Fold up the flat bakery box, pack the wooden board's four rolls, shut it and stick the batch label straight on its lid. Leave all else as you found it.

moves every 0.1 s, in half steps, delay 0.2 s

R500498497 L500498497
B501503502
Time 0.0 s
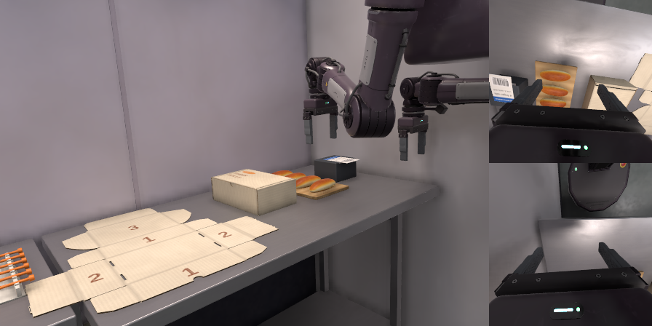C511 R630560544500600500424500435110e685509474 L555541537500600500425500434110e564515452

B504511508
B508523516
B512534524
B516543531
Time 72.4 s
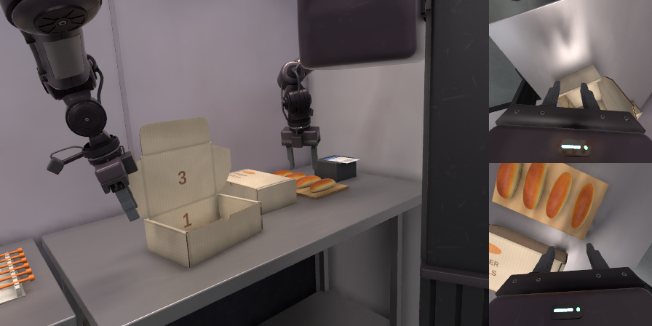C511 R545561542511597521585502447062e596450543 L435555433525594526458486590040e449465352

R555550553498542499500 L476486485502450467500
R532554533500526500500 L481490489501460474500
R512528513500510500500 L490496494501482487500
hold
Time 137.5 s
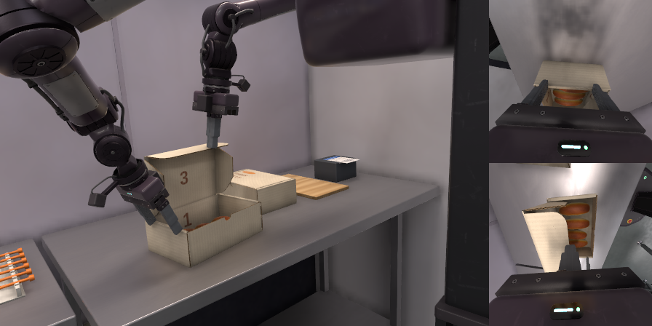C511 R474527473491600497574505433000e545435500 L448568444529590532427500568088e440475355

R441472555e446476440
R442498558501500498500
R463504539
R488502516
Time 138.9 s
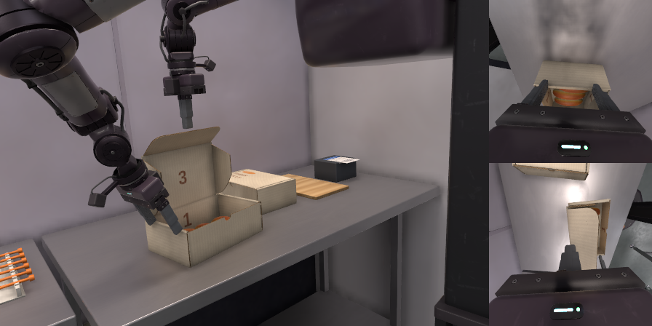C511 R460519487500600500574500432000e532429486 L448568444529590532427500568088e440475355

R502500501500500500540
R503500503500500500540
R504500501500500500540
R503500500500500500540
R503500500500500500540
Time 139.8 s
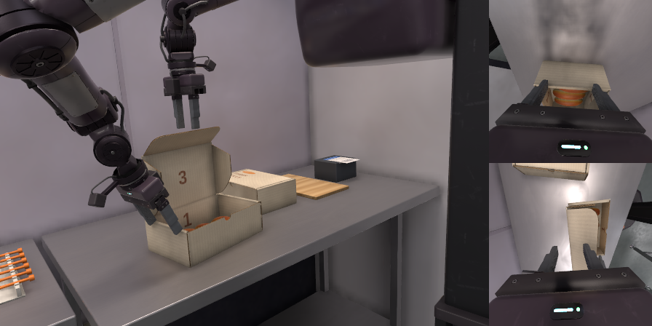C511 R460519487500600500574500432066e533429486 L448568444529590532427500568088e440475355

hold
R500508503
R496520507
R502532501
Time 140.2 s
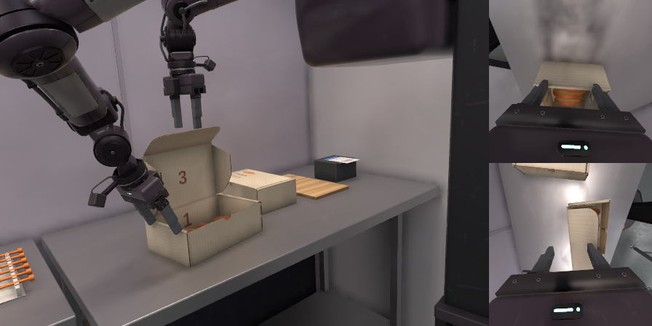C511 R460519487500600500574500432066e532429486 L448568444529590532427500568088e440475355

R514540491
R520544486
R518544489500500500500
R522542484
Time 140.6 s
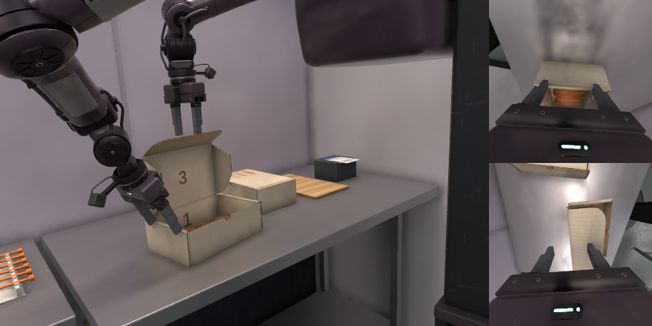C511 R461526486500600500574500432066e532433487 L448568444529590532427500568088e440475355

R534542474
R546548463
R552556458e514520517
R550564458
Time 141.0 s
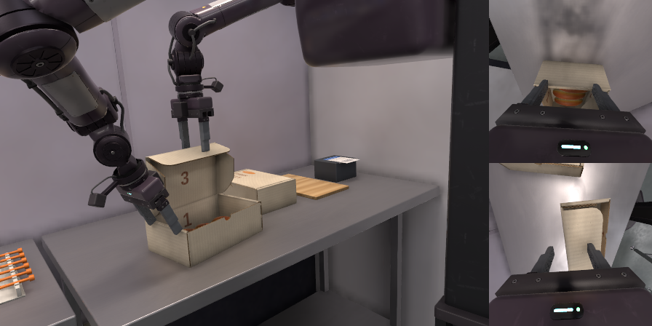C511 R468536480500600500574500432066e535437491 L448568444529590532427500568088e440475355

R543568466
R531568477503500503500
R522566484506500505500
R516558490511500512500
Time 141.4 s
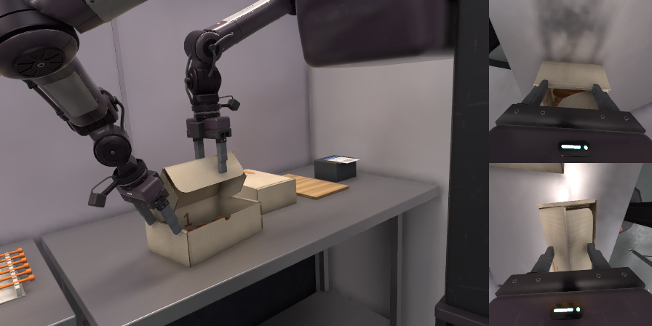C511 R476548472500600500573500432066e537444494 L448568444529590532427500568088e439475355

R512546492515500519500
R510536495520500523500
R510532495522500524500
R508522497517500517500
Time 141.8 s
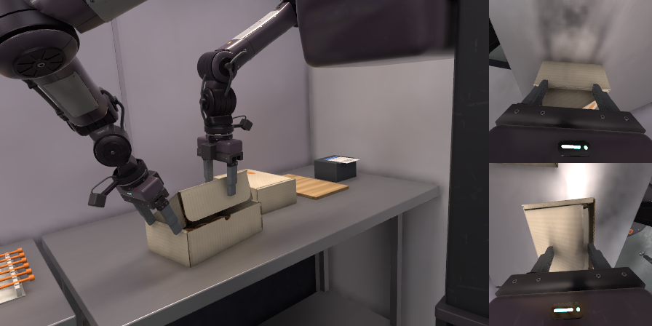C511 R479559469489599510573515433067e538449495 L448568444529590532427499568088e439475355

hold
R502502501502500501500
hold
hold
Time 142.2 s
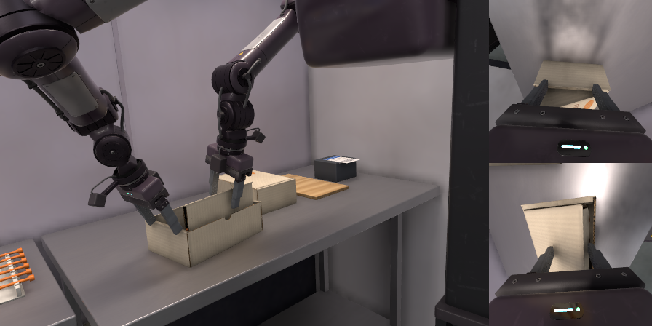C511 R480562468479596520570529435067e538451495 L448568444529590532427499568088e439475355

R511490494494500495503e500490500 L501494490496500502460
R520484486489500491500e503486503 L495472482496500502460
R520496486492498491500 L489452485502500501460
R515510489495498493500 L494446489502498501500
R514522491492500491500 L513450527500498500460
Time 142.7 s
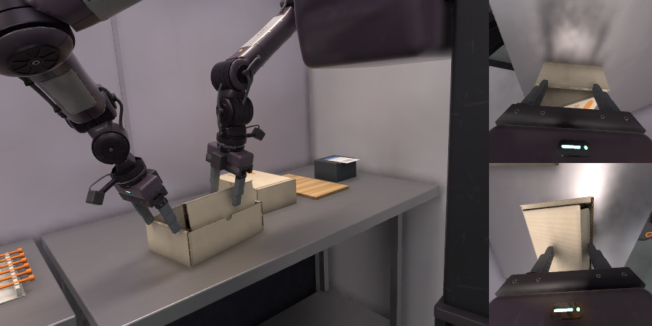C511 R482561467483597516571523434070e539449495 L447565442529591531427500568087e439473352

R512530492488500489500 L532458570500500500470
R508534497491500492500 L538462594
R504532501495500493500 L537466588
R503522500 L523478552
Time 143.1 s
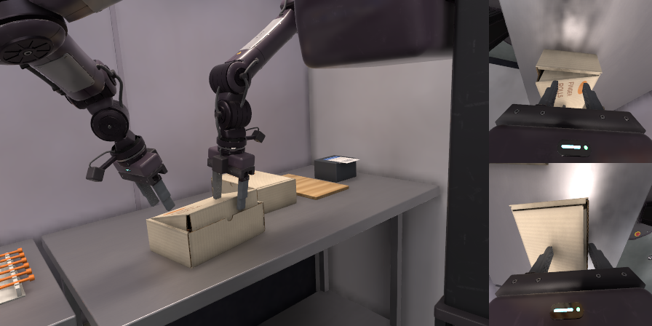C511 R484565465489599510573515433070e538453495 L450554451528590532426499567048e438472360

R503502500 L511490515
R508454507497500497500 L504498495500500500500
R511414520494500498500e529444531
R539430553498502506500e559444551
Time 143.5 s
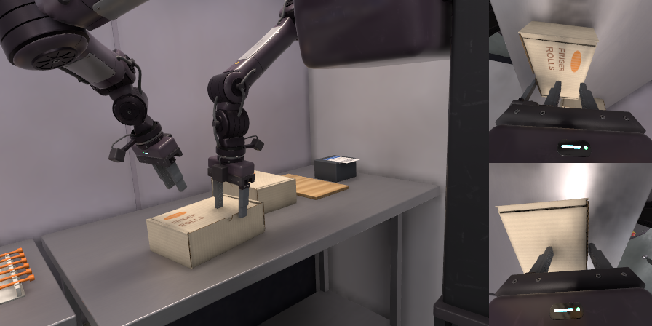C511 R484565466492599507573511433070e539452495 L454551461529591531426500568036e438472366

R568470580502502513500e587462562
R581494592504504517500
R581496592504504520500e632504562
R583500588505502518500e652528550
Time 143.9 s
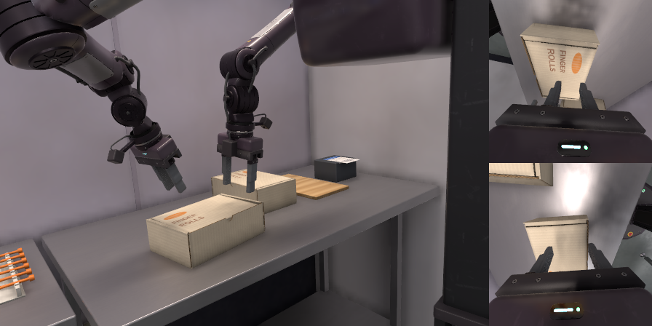C511 R496556481484598508571517432070e557443508 L454551461529591531426500568036e438472366

R581498589507502519500e661526531
R581498589507504519500e662522511
R581500589507504519500e663522493
R581500592507504519500e651516475
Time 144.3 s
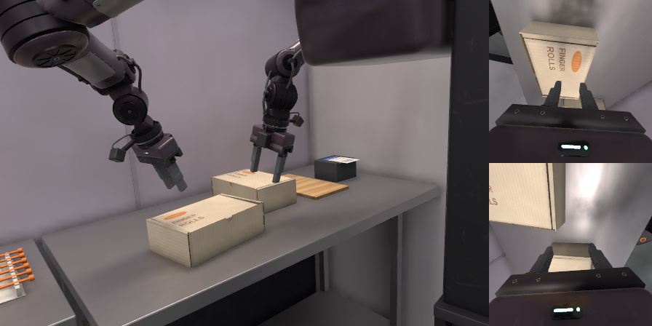C511 R513555501470595513566530431070e593447515 L454551461529591531426500568036e438472366

R581498592505504518500e633510462
R583498591507504519500e616508452
R583498591510504519500
R585500585515504516500
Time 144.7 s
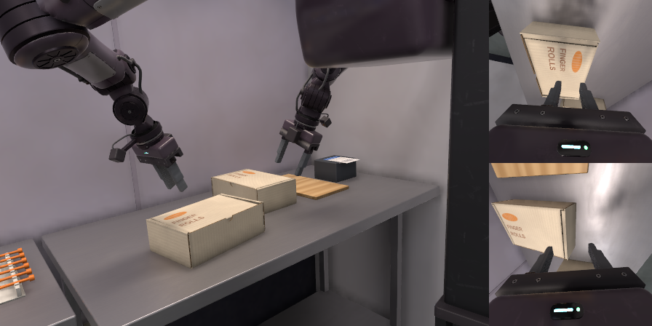C511 R529555518459590518560541431070e624450506 L454550461528591531426500568036e438472366

R591500582521506516500
R595504577527510515500
R599502575531512513500
R597502574531512513500
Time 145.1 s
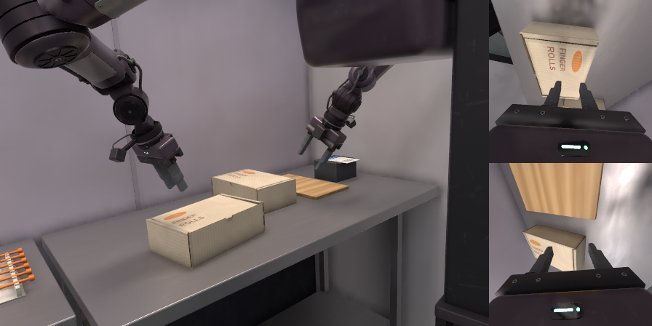C511 R552556540449579534549559436070e639449495 L454551461529591531426500568036e438472366

R597502574531512513500
R597500574531512513500
R597500574531512513500
R597500574532514515500
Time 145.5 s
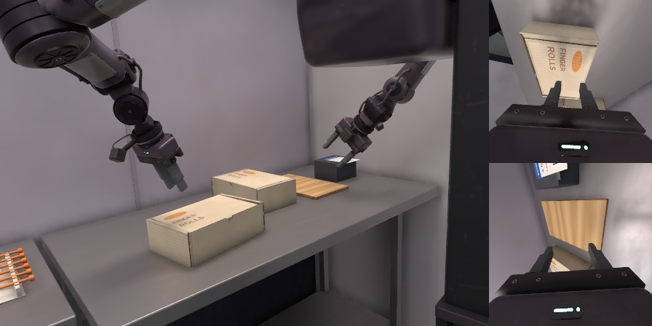C511 R571557554446566553539575446070e643448492 L454551461528591531426500568036e438472367

R593502573531514513500e461546527
R561522564523510510500
R533544553518506507500
R506530529
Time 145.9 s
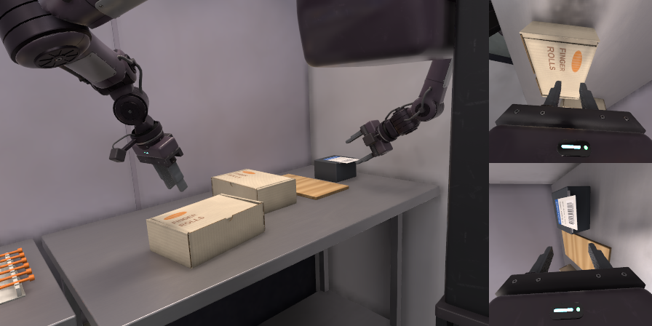C511 R591558570447548570528588461070e636457497 L454551461528591531426500568036e438472367

R498508509
hold
hold
hold
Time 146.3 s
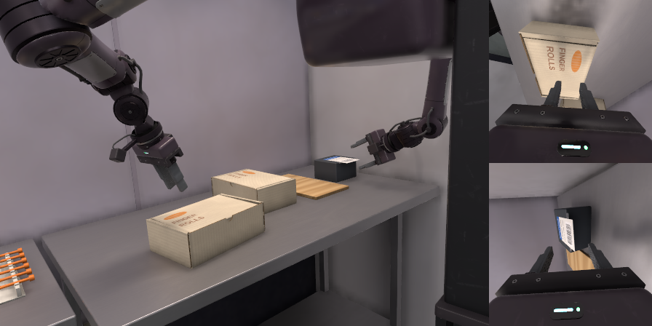C511 R594564576446543573525590466070e631464499 L454551461529591531426500568036e438472366

hold
R497498497
R495496496 L500498497
hold
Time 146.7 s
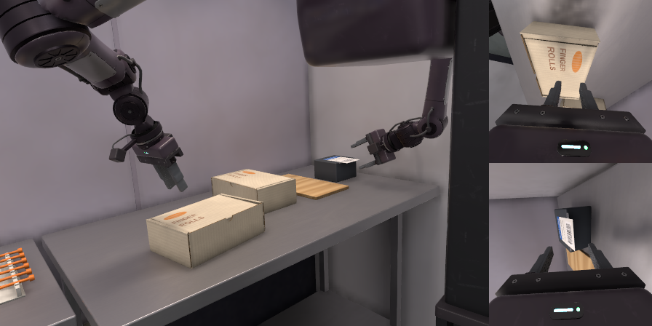C511 R594564576447543573525590466070e631464499 L454551461528591531426500568036e438472367

L500498494
hold
hold
R493502505500500500466
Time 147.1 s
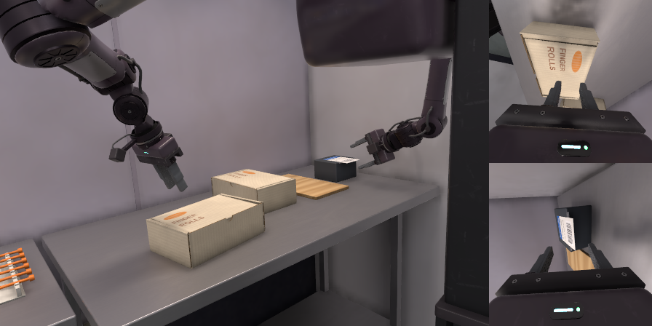C511 R594563576447543573525590466070e631464499 L454551461528591531426500568036e438472366

R488506514
R486508517
R487510515
R488508511
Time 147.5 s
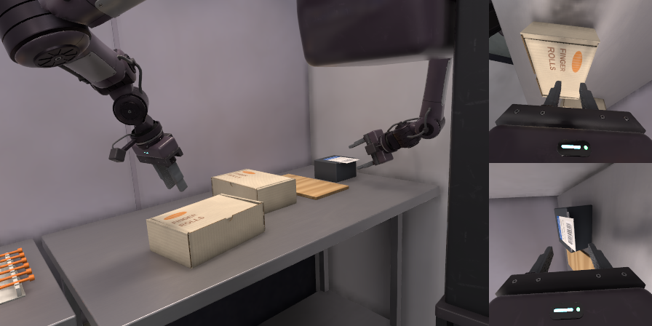C511 R592565579447543573525591466070e629466500 L454551461528591531426500568036e438472366

R489506509
R491504511
R492504509
R495502503
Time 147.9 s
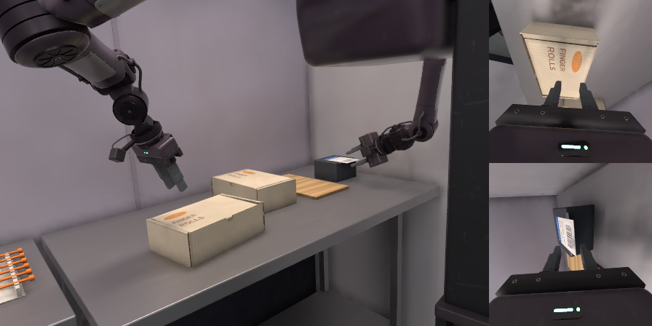C511 R589567582447543573525590466036e626469500 L454551461528591531426500568036e438472366

hold
hold
hold
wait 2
R503496497
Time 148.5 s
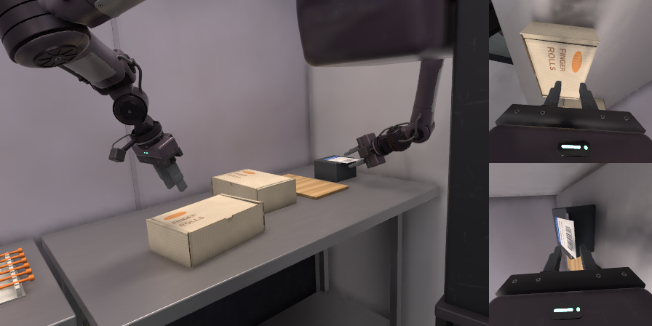C511 R588568583447543573525590465036e625470501 L454551461528591531426500568036e438472366

hold
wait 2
R500498497502498501465
hold
R498498496500500500500
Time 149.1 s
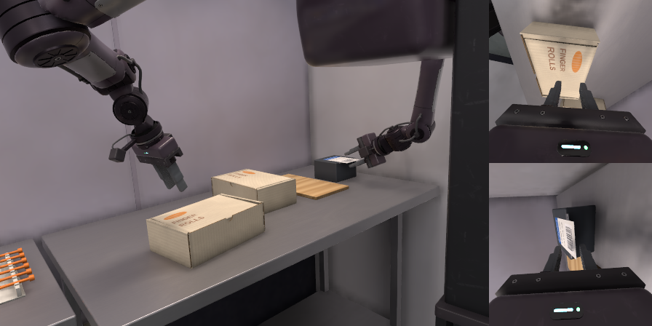C511 R589567583447542573525591466036e625470500 L454551461528591531426500568036e438472366

hold
R500496497
hold
hold
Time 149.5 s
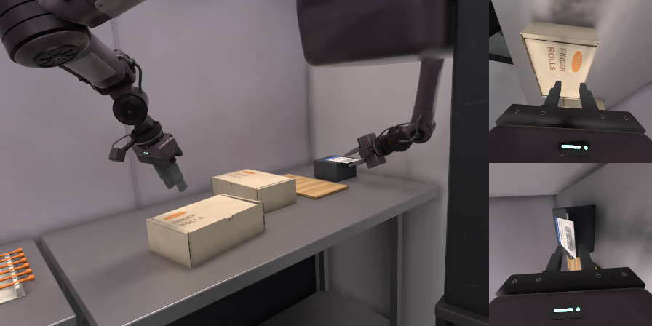C511 R589568583446542573525591466016e625470500 L454551461528591531426500568036e438472366

hold
R502494494
R504466490
R505432488
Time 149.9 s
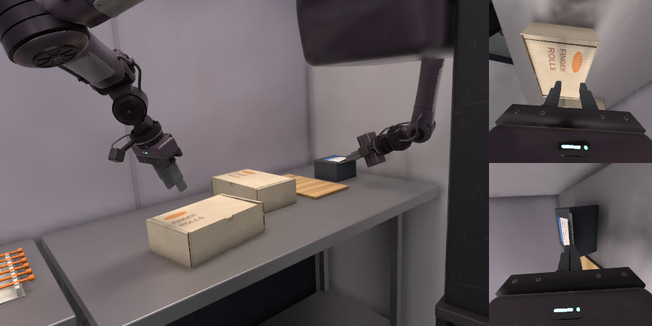C511 R588566583446541573524591467000e626469500 L454551460529591531426500568036e438472366

R507410482
R488412468
R458434442502498501500
R431462424502496501500
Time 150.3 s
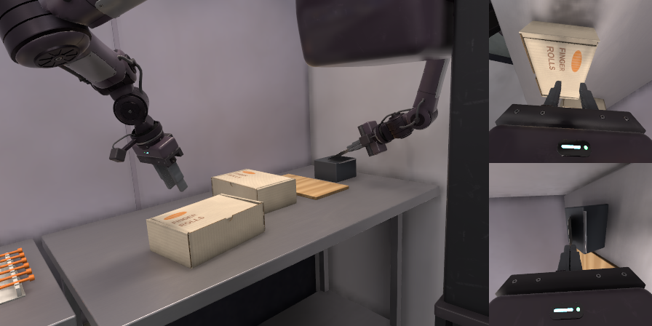C511 R590552581447542573525591466000e638453496 L454551461528591531426500568036e438472366

R419486413502494501500
R416498411
R416500408502496501500
R415498405503494503500
